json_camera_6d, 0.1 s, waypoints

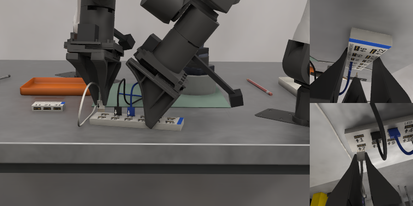R -94 -7 760, -6 100 -2, 98 5 -19, 12. L -1 26 756, -60 74 31, -18 25 -95, 39. Camera 230, 1 -97 -25
{"right": {"position": [-0.094, -0.007, 0.760], "rotation": [0.189, 0.029, 0.982, 0.980, 0.051, -0.190], "gripper": 0.012}, "left": {"position": [-0.001, 0.026, 0.756], "rotation": [0.778, 0.628, 0.021, -0.180, 0.255, -0.950], "gripper": 0.039}}

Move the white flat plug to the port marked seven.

{"right": {"position": [-0.094, -0.007, 0.760], "rotation": [0.190, 0.031, 0.981, 0.980, 0.055, -0.191], "gripper": 0.002}, "left": {"position": [-0.001, 0.026, 0.756], "rotation": [0.777, 0.629, 0.022, -0.179, 0.254, -0.950], "gripper": 0.030}}
